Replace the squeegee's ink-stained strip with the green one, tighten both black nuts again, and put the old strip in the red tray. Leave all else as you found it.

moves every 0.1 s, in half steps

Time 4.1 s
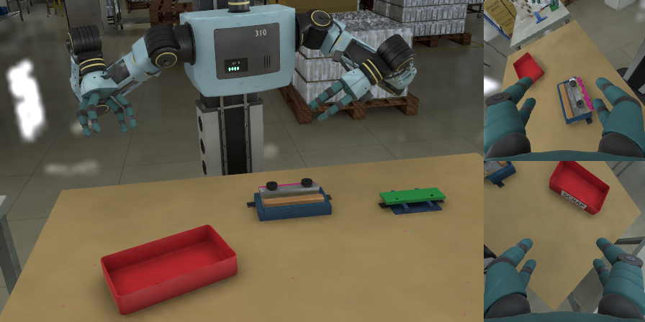C524 R416599523526587458441480422089t519448631i519553631m481553631r481447631e381602600 L538598530420560492517535592089t519552631i519447631m481447631r481553631e604596601

R586548452523524469500t500511500i500489500m500489500r500511500 L487550501486516458500t500489500i500511500m500511500r500489500
R588550460523524469500t500512500i500488500m500488500r500512500 L486550502488516457500t500489500i500511500m500511500r500489500
R591552466524524470500t500512500i500489500m500489500r500511500 L486550502488518457500t500489500i500511500m500511500r500489500
R592552473524524470500t500505500i500490500m500490500r500510500 L487550501488518457500t500496500i500510500m500510500r500490500
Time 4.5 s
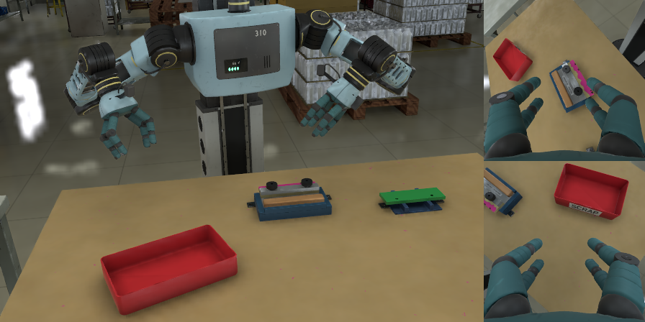C524 R431609515537587466429503430061t519463631i519540631m481540631r481460631e378598592 L536607530438578494536535587063t519538631i519459631m481459631r481541631e603594596

R594554482525524471500t500504500i500495500m500495500r500505500 L487552501491518457500t500495500i500504500m500504500r500496500
R594554490525524471500i500499500m500499500r500501500 L487552501492520459500t500499500i500500499m500500499r500500499
R596554499527524473500t500508499i500492499m500492499r500508499e494474457 L487552501495520459500t500492499i500510499m500510499r500490499
R596552507527524473500t500501500i500499500m500499500r500501500 L487552501495522459500t500499500i500503500m500503500r500497500
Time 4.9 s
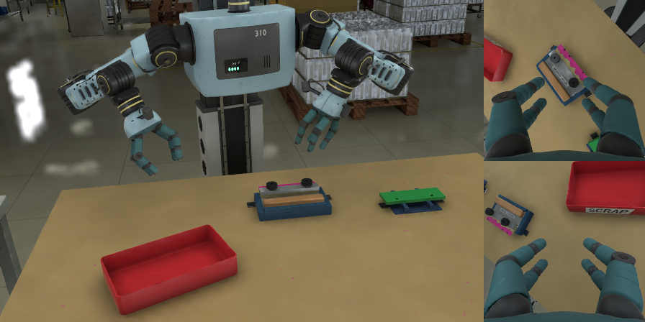C524 R448618512546585474422525443050t519468631i519534631m481534631r481466631e377594584 L534617530459591496554528579052t519534631i519465631m481465631r481535631e599593590

R593552513528522474500i500499500m500499500r500501500 L487552501496522457500t500492498i500512498m500512498r500488498
R580544517525518477500 L486552502498522459500t500502500i500498500m500498500r500502500
R564536517521514481500 L487550501498522459500
R539520513511510488500 L487550501499522460500
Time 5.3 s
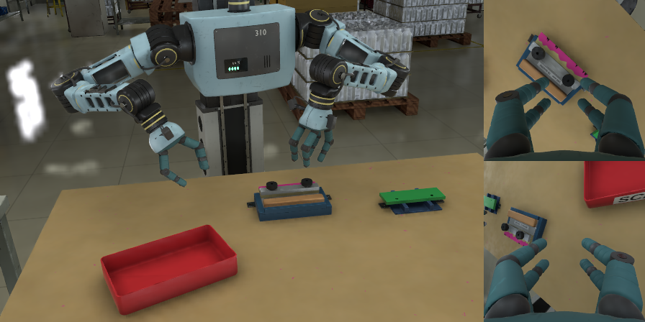C524 R462627515554582482420543458049t519467631i519533631m481533631r481467631e377590577 L532627529483598499570513571046t519532631i519469631m481469631r481531631e593591584

L489546502500520462500
L491532502501514475500
R503500503501500499500 L497514503
hold
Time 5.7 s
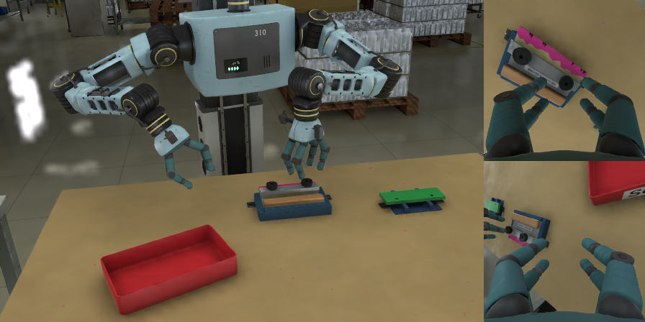C524 R465628515556581482421547461050t519467631i519533631m481533631r481467631e377590576 L531633529500600500577500564050t519533631i519467631m481467631r481533631e588591579

hold
hold
R500498503
hold
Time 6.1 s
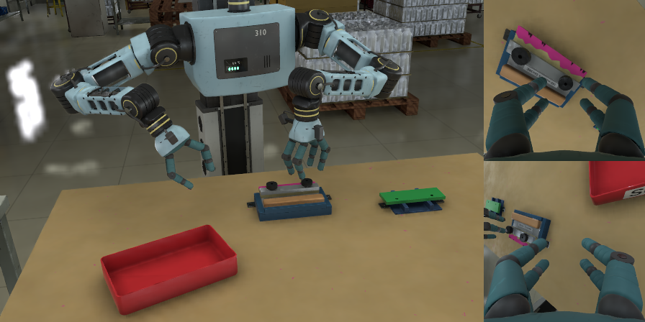C524 R465628515556581483421547461050t519467631i519533631m481533631r481467631e377590576 L531633529500600500577500564050t519533631i519467631m481467631r481533631e588591579

L501500504
L501500504
hold
hold
L500498503500524500500t500494500i500506500m500506500r500494500
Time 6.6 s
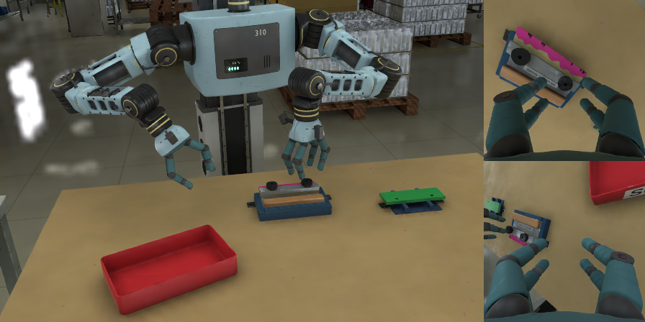C524 R465628515556581483421547461050t519467631i519533631m481533631r481467631e377590576 L531633530500600500578500563050t519533631i519467631m481467631r481533631e588591579

L500498503500550500500t500497500i500505500m500505500r500495500
L500498503500586500500t500486497i500522495m500522495r500478495
L503500503499610501500t500495500i500505500m500505500r500495500
L501498501499626501500t500496501i500503501m500503501r500497501
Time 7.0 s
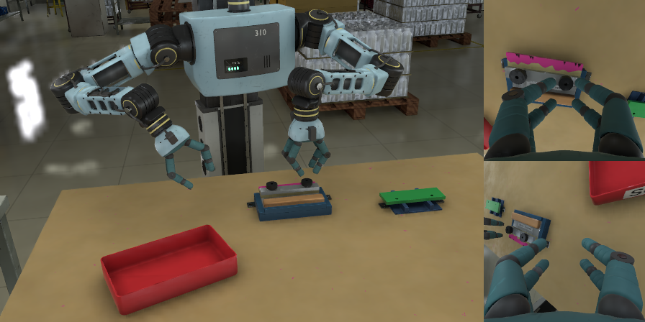C524 R465628515556581483421547461050t519467631i519533631m481533631r481467631e377590576 L531633530500600500599500516028t519523630i519479630m481479630r481521630e589589579

L503500503499630501500t500495500i500507499m500507499r500493499
L501498501500632500500t500483494i500525490m500525490r500475490
L501498501500632500500t500500501i500498501m500498501r500502501e506476495
L500498503500632500500t500506502
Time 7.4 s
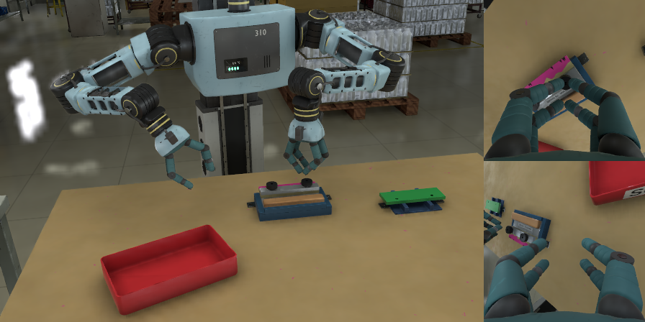C524 R465628515556581483421547461050t519467631i519533631m481533631r481467631e377590576 L531633530500600500580500440012t519516630i519488628m481488628r481512628e590586578

L501498501500632500500
L500500503501632501500
L503500503501632501500
L500500503500632503500i500499500m500499500r500501500
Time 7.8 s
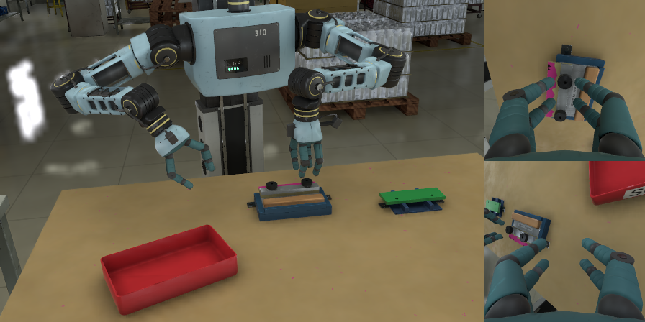C524 R465628515556581483421547461050t519467631i519533631m481533631r481467631e377590576 L531633530500600501512501401028t519522631i519478631m481478631r481522631e591583577

L503500503499628501500
L503512503499602501500
L504524504499574501500
L504534504499554501500
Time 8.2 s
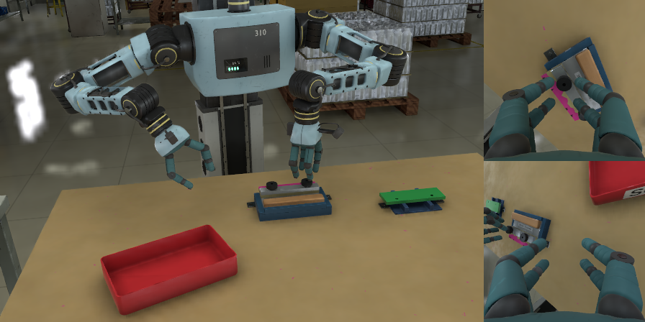C524 R465628515556581483421547461050t519467631i519533631m481533631r481467631e377590576 L531636530499600501454500411029t519523631i519478631m481478631r481522631e591582578

L504538504500546500500
L503532503500538500500e500500500
L501526501499530499500e499500499
L501514501
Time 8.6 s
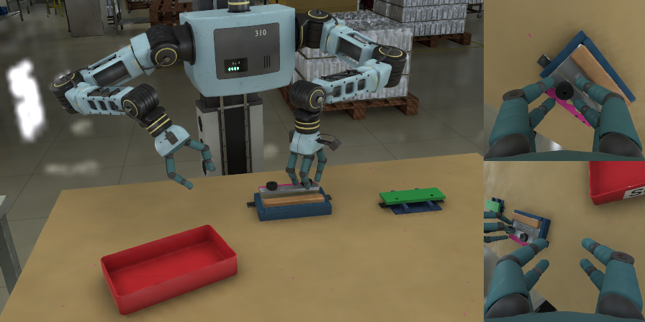C524 R465628515556581483421547461050t519467631i519533631m481533631r481467631e377590576 L532642530500600501435501424029t519523631i519478631m481478631r481522631e591583578

L500508503499508501500
hold
hold
L501498501
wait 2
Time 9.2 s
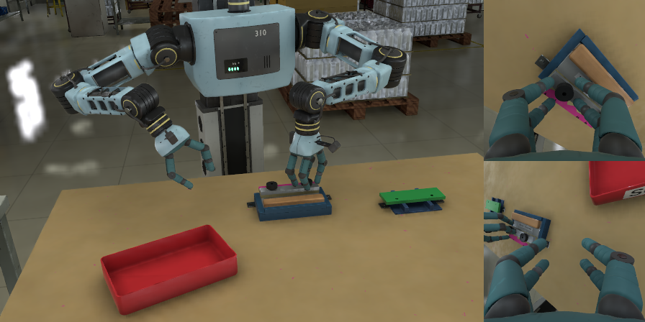C524 R465628515556581483421547461050t519467631i519533631m481533631r481467631e377590576 L532642530499600500434500425029t519523631i519478631m481478631r481522631e591583578

L503498503
L504498502
hold
hold
hold
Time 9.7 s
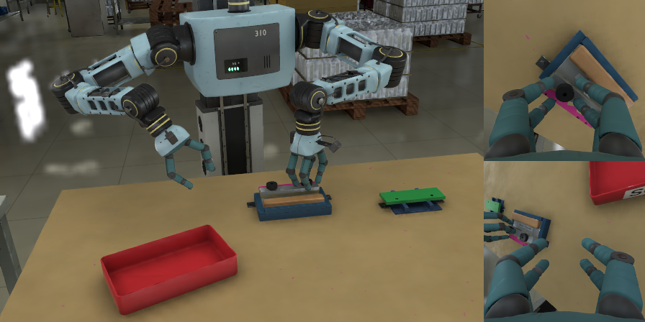C524 R465628515556581483421547461050t519467631i519533631m481533631r481467631e377590576 L532642530499600500434500425029t519523631i519478631m481478631r481522631e592583578

L500498503500496500500t500495500i500505500m500505500r500495500
L500500503500494500500
L500500503500494500500t500495500i500505500m500505500r500495500
L501500501t500495500i500505500m500505500r500495500
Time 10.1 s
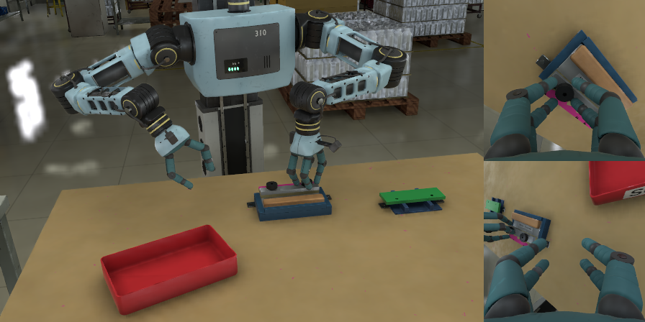C524 R465628515556581483421547461050t519467631i519533631m481533631r481467631e377590576 L532642530499600500436500423018t519517631i519483631m481483631r481517631e591583578

L501498501500496500500t500495500i500505500m500505500r500495500
Lt500495500i500505500m500505500r500495500
L501500501500494500500t500495500i500505500m500505500r500495500
L501500501500492500500t500495500i500505500m500505500r500495500
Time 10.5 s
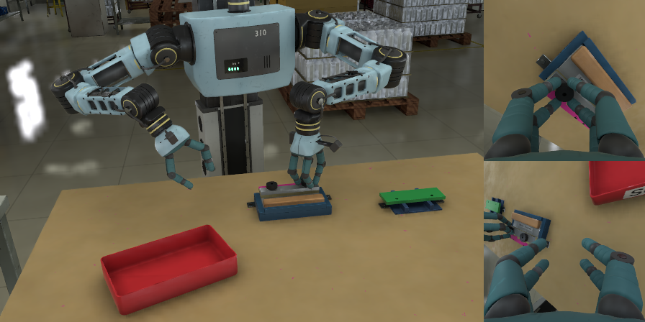C524 R465628515556581483421547461050t519467631i519533631m481533631r481467631e377590576 L532642530499600501438500421006t519511631i519488631m481488631r481512631e591583578

L501500501500486500500t500495500i500505500m500505500r500495500
L501498504500474500500t500495500i500505500m500505500r500495500
L501498504500440500500t500500499i500506500m500501500r500494500
L501500504501402499500t500496498i500505498m500506498r500495498
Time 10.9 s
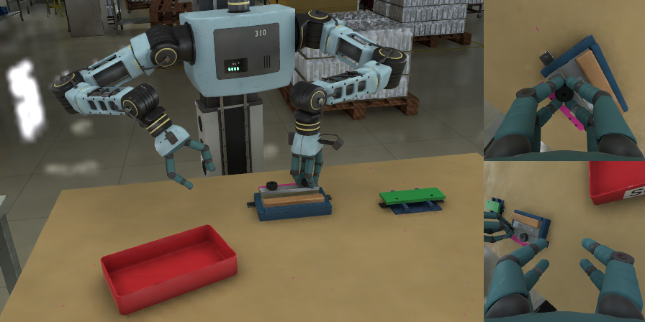C524 R465628515556581483421547461050t519467631i519533631m481533631r481467631e377590576 L532642530499600501458500409001t519510632i519492632m481490632r481507632e591584578

L501500501501376499500t500493496i500508495m500511494r500492495
L501500501501374499500t500490496i500512493m500515493r500488493
L501498501499410499500t500490496i500512494m500514493r500488494
L501498501499454499500
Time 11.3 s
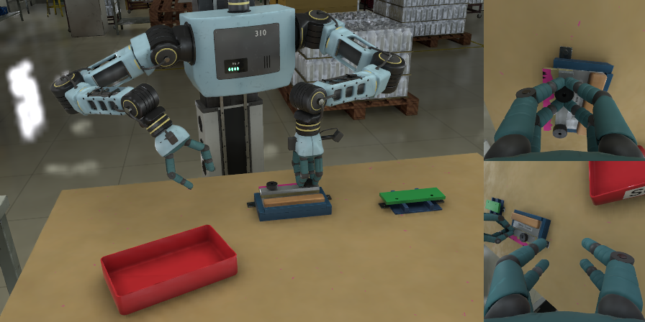C524 R465628515556581483421547461050t519467631i519533631m481533631r481467631e377591576 L532642530500600501523501403000t519507630i519494630m481492631r481506630e591587579

L500498503500486500500
Lt500493497i500510495m500511495r500491495
hold
L501498501500492500500
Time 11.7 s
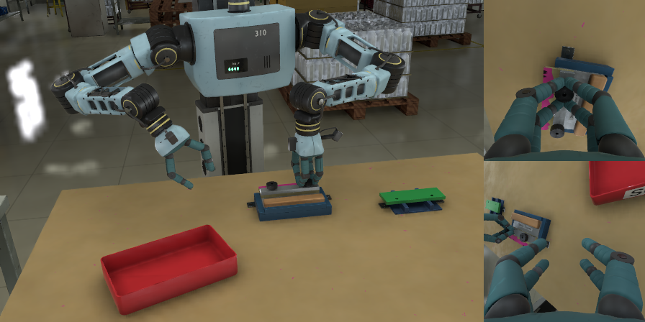C524 R465628515556581483421547461050t519467631i519533631m481533631r481467631e377590576 L532642530500600501525501403000t519507630i519494630m481492631r481506630e590587579

L501498501500454500500r500491496
L501496501499410499500
L500498503499380499500e498510504
L500498503499368499500i500511495m500512495r500489495
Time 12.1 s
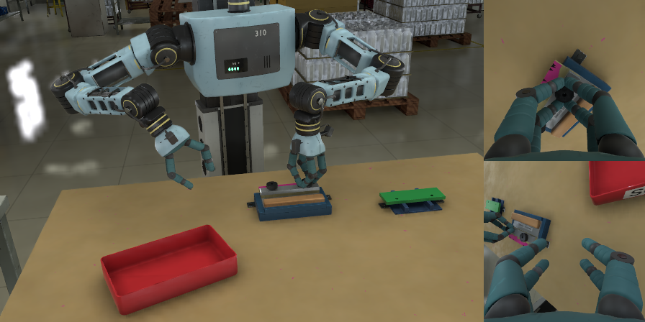C524 R465628515556581483421547461050t519467631i519533631m481533631r481467631e377590576 L532642530500600500571500429000t519507630i519494630m481493631r481506630e590589579

L500498503500366500500t499492497
L500498503500364500500
L503498503501364499500m500513494
L503498503501364499500
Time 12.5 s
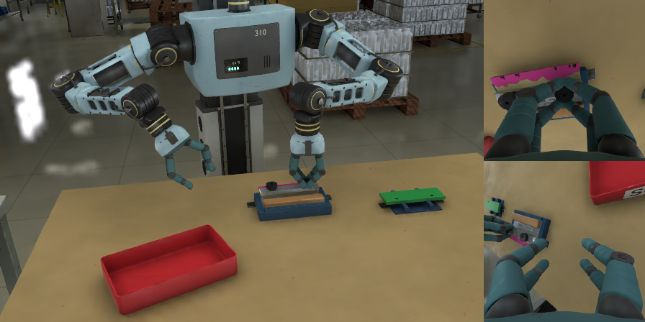C524 R465628515556581483421547461050t519467631i519533631m481533631r481467631e377590576 L532642530500600501600500504000t519506631i519494631m481493631r481506630e589592580

L501498501501364499500
L500498503499364499500
L500498503499364499500
L500498503499364499500
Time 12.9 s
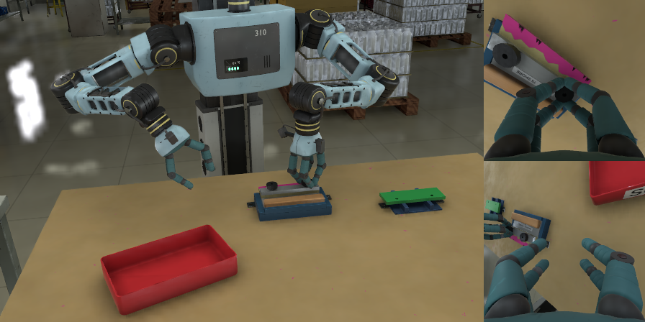C524 R465628515556581483421547461050t519467631i519533631m481533631r481467631e377590576 L532642530500600501565499576000t519506631i519494630m481493631r481506630e587597582

L501498501501364499500e488520505
L501498501501364499500
L501498501500364497500e497504500
L501498504499366499500
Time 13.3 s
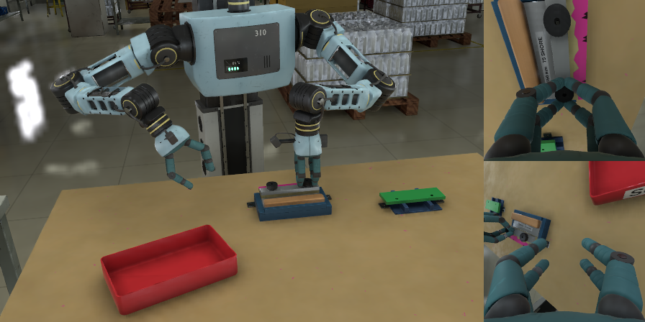C524 R465628515556581483421547461050t519467631i519533631m481533631r481467631e377590576 L532642530500600501488499599000t519506631i519494630m481493631r481506630e585600582

L501498504499366499500e503496500
L501498504500364500500
L501498501499364499500e503492497
L501498501500364497500
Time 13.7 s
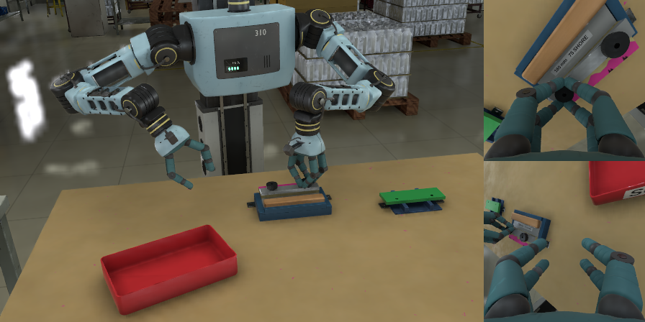C524 R465628515556581483421547461050t519467631i519533631m481533631r481467631e377590576 L532642530500600501419499558000t519506631i519494630m481493631r481506630e585601583

L501498501500364497500e503494497
L501498501500364500500e500500500
L501498501500364500500
L500498503500372500500
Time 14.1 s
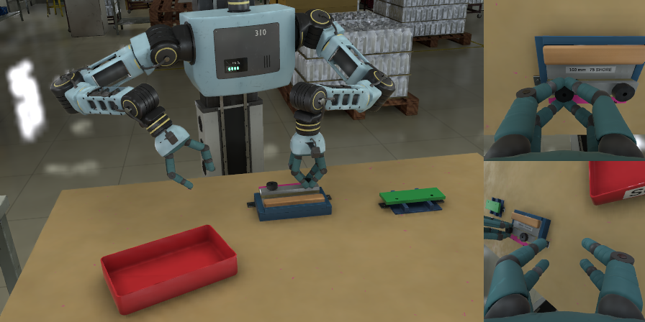C524 R465628515556581483421547461050t519467631i519533631m481533631r481467631e377590576 L532642530499600501402500480000t519506631i519494630m481493631r481506630e585601583

L500498503501410499500
hold
L503498503499486499500
Lt500495498i500508497m500509496r500492497
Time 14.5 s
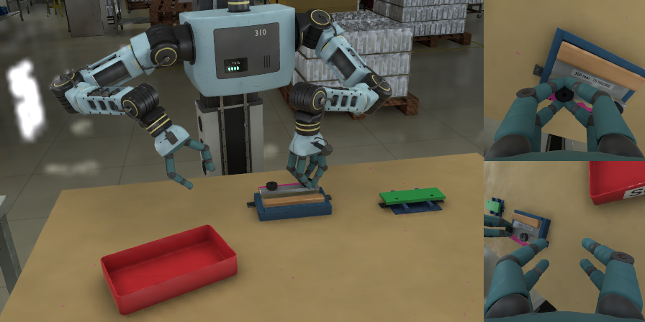C524 R465628515556581483421547461050t519467631i519533631m481533631r481467631e377590576 L532642530500600501412500452000t519506631i519494630m481493631r481506630e583603584

hold
L501498501500502500500
L501498501500508500500t499498499i500504498m500505498r500496498
L501498501500522500500t499505499i500496499m500497499r500504499
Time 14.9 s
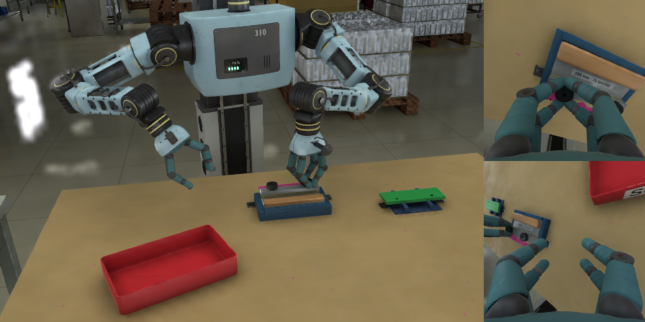C524 R465628515556581483421547461050t519467631i519533631m481533631r481467631e377590576 L532642530500600501411500455000t519507631i519493631m481492631r481507631e583603584

L500498503501560501500t499509500i500491500m500492500r500509500e510482493
L500498503501598501500t500509500i500491500m500492500r500509500
L501498501499624501500t500507501i500492501m500492501r500508501
L501500501499634501500t500502500i500496500m500497500r500503500
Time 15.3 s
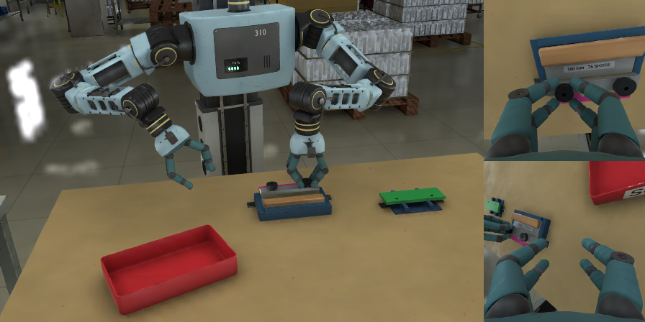C524 R465628515556581483421547461050t519467631i519533631m481533631r481467631e377590576 L532642530500600501401500511016t519517631i519484631m481484631r481516631e585600582

L503500503500636503500i500499500r500501500
L503498503500638503500e516470491
L503498503500638503500
L501498501500638503500
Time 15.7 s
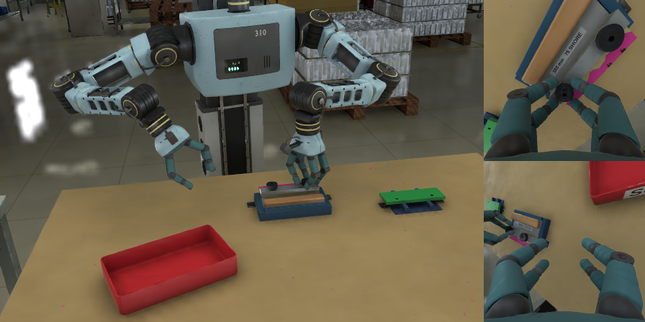C524 R465628515556581483421547461050t519467631i519533631m481533631r481467631e377590576 L532642530500600501442499581017t518516631i519483631m481484631r481516631e588595581

L500498503500636503500
L501498501500636503500
L500498503500636503500
L501500501499638501500e506474492
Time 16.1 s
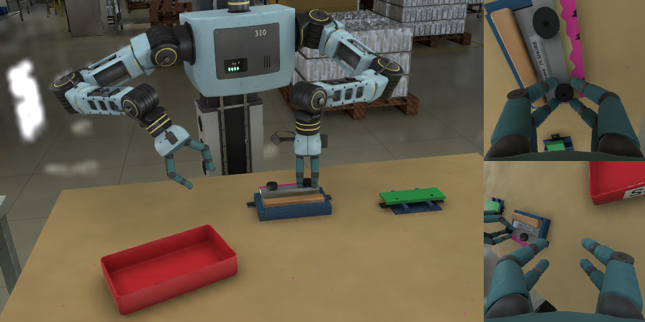C524 R465628515556581483421547461050t519467631i519533631m481533631r481467631e377590576 L532642530500600501521499598017t518516631i519483631m481484631r481516631e589592580

L501500501499638501500
L501498501499638501500
L500498503500636503500
L500498503501636501500
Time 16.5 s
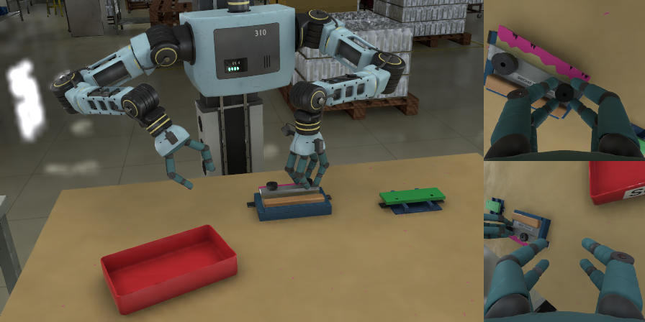C524 R465628515556581483421547461050t519467631i519533631m481533631r481467631e377590576 L532642530499600501587500550017t518516631i519483631m481484631r481516631e590588579

L501500501500638500500
L501498501499638501500e503478494
L501500501500638503500
L503498503500636503500
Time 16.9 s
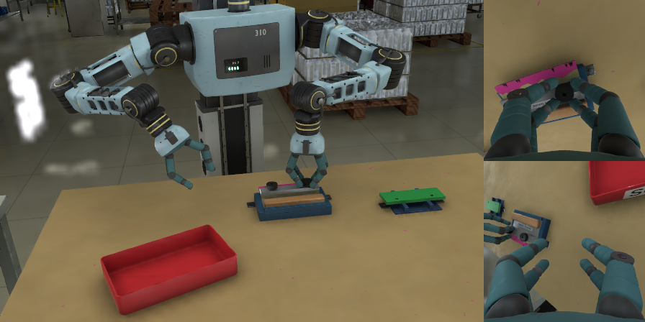C524 R465628515556581483421547461050t519467631i519533631m481533631r481467631e377590576 L532642530500600501595501469017t518516631i519483631m481484631r481516631e591584578

L501500504500636503500
L501498501499638501500
L501498501499638501500
L501498501499638501500e500482494
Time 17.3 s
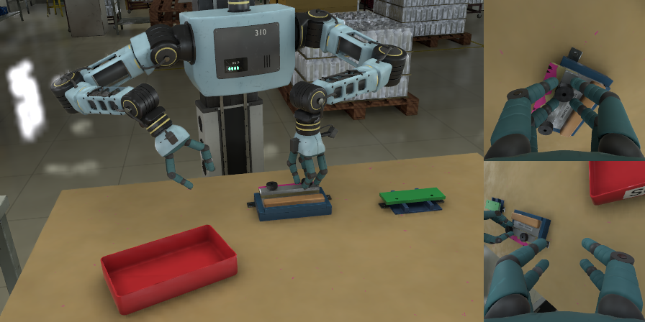C524 R465628515556581483421547461050t519467631i519533631m481533631r481467631e377590576 L532642530499600501541501409017t518516631i519483631m481484631r481516631e591582578

L500500503499636501500
L501500501499636501500
L500498503499638501500
L503498503499630501500
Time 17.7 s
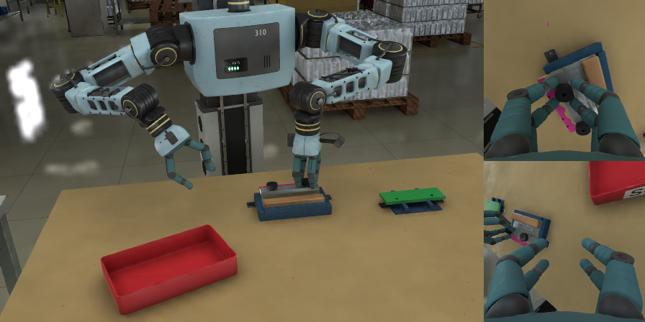C524 R465628515556581483421547461050t519467631i519533631m481533631r481467631e377590576 L532642530500600501460501409017t518516631i519483631m481484631r481516631e591580577

L501498504499592501500
hold
L501500501500514500500
hold
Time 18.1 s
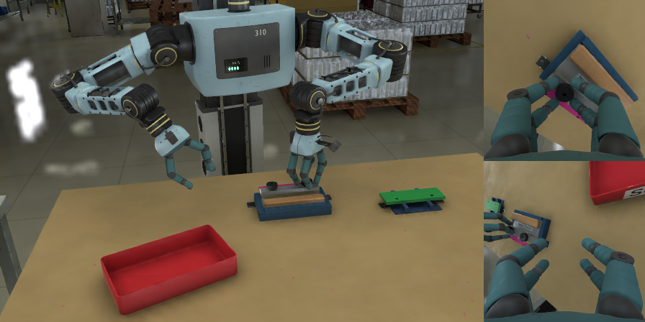C524 R465628515556581483421547461050t519467631i519533631m481533631r481467631e377590576 L532642530500600501434500425017t518516631i519483631m481484631r481516631e592579577

hold
Lt500496500i500505500m500504500r500496500
L500498503500498500500
L500498503500496500500t500496500m500504500r500496500
L500498503500494500500t500496500i500505500m500504500r500496500
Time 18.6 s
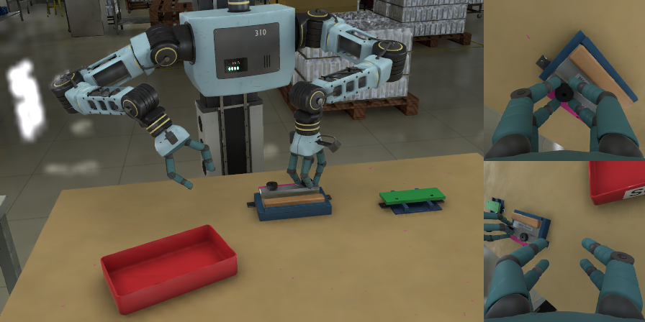C524 R465628515556581483421547461050t519467631i519533631m481533631r481467631e377590576 L532642530500600501435501424009t518513631i519488631m481487631r481513631e591579577

L503500503500490500500t500496500i500505500m500504500r500496500e503492500
L503500503500484500500t500496500i500505500m500504500r500496500e503492500
L501500501500472500500t500501500i500505500m500504500r500496500
L500498503500438500500i500505500m500499500r500495500
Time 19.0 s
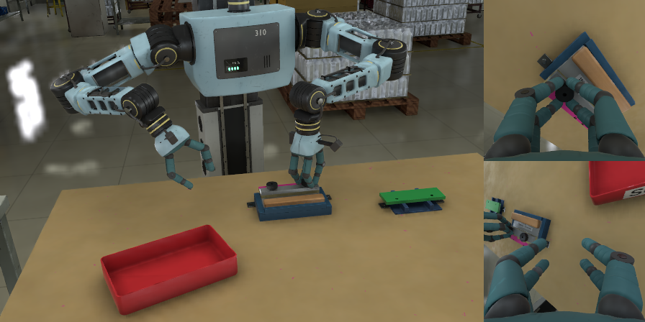C524 R465628515556581483421547461050t519467631i519533631m481533631r481467631e377590576 L532642530500600501442501418003t518510631i519491632m481490631r481509631e592578577

L500498503500402500500r500495500
L501500501500376500500t500495498i500505497m500506497r500497498
L501500501499366499500t500492497i500509494m500512495r500492495
L501500501500364497500t500490496i500513493m500515494r500488493
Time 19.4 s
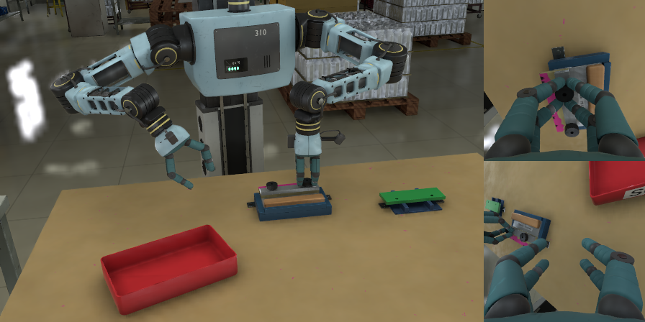C524 R465628515556581483421547461050t519467631i519533631m481533631r481467631e377590576 L532642530499600501505501400000t518509630i519494631m481491630r481507631e592580577

L500498503501364499500i500512494r500489494
L500498503500364500500e499510501
L501498501499366499500
L501498501499366499500
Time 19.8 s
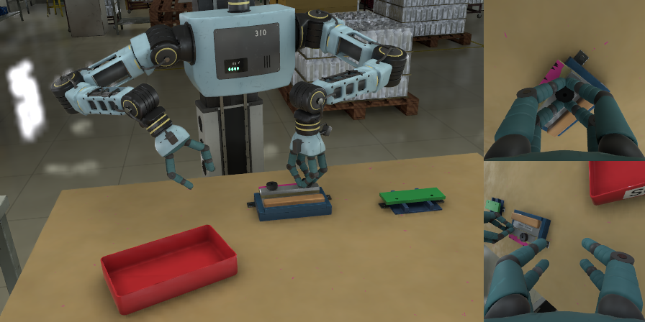C524 R465628515556581483421547461050t519467631i519533631m481533631r481467631e377590576 L532642530500600500577501436000t519508630i519495630m481493630r481506630e591583578

L501498501501366499500
L501498504501364499500
L501498504501364499500
L501498504499364499500e497512503
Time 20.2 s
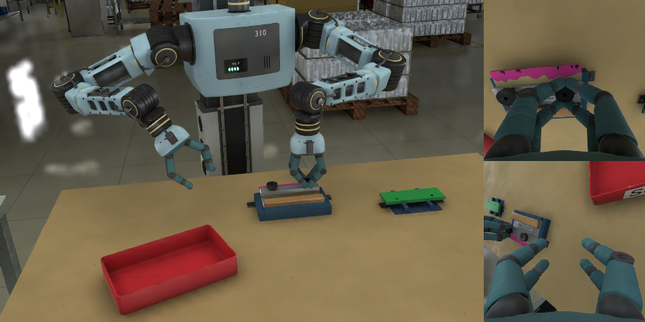C524 R465628515556581483421547461050t519467631i519533631m481533631r481467631e377590576 L532642530500600501599500512000t519508630i519495630m481493630r481506630e591586579

L501498501499364499500
L501498501499364499500
L501498501500364500500
L501498501500366500500
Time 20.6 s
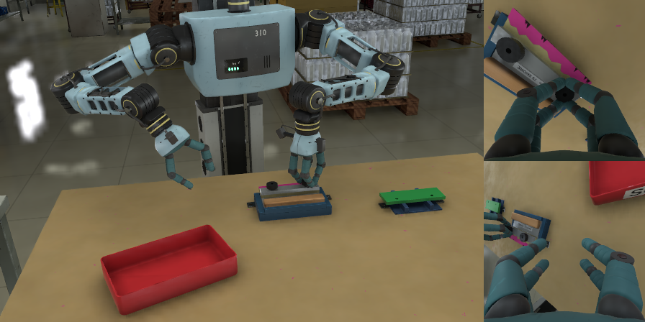C524 R465628515556581483421547461050t519467631i519533631m481533631r481467631e377590576 L532642530500600501558499581000t519508630i519495630m481493630r481506630e590589579

L500498503500366500500
L501498504501366499500e493518504
L501498504500364497500
L503498503500364497500
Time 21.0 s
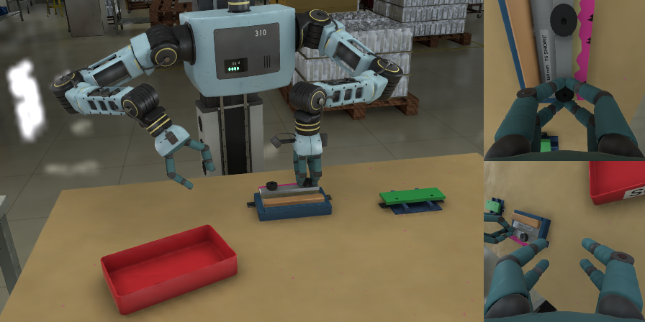C524 R465628515556581483421547461050t519467631i519533631m481533631r481467631e377590576 L532642530500600501480499598000t519508630i519495630m481493630r481506630e589592580

L500498503499364499500
L500498503499364499500
L500498503499364499500e490520507
L500498503499366499500
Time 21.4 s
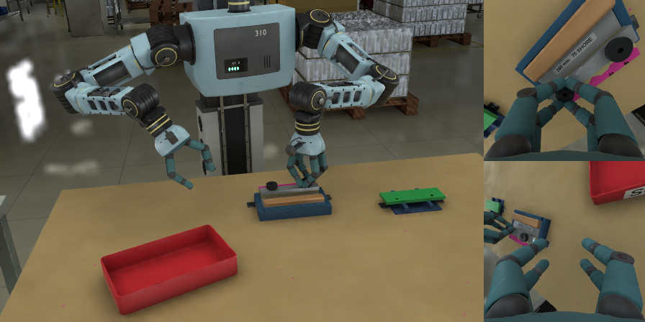C524 R465628515556581483421547461050t519467631i519533631m481533631r481467631e377590576 L532642530500600501414499552000t519508630i519495630m481493630r481506630e587597582

L500498503500366500500
L501498501500366500500
L503498503501372499500
L503498503500410497500
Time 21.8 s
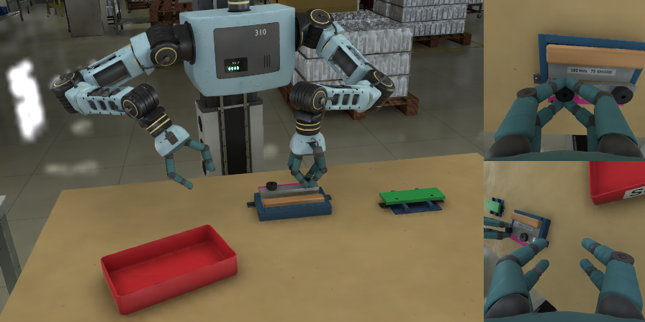C524 R465628515556581483421547461050t519467631i519533631m481533631r481467631e377590576 L532642530499600501403499474000t519508630i519495630m481493630r481506630e584602583

L500498503500454497500
hold
hold
hold
Lm500511495r500490495
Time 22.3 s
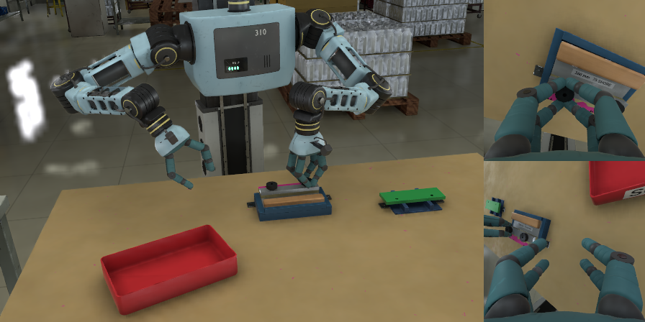C524 R465628515556581483421547461050t519467631i519533631m481533631r481467631e377590576 L532642530500600501411501455000t519508630i519495630m481493630r481506630e583603584

L501498501499508501500t500497499i500506497m500506497r500494497
L501498501499522501500t500503501i500496500m500497500r500503500e507490496
L501498501500560503500t500507501i500490501m500491501r500509501
L501498501501598501500t500508501i500490501m500491501r500509501
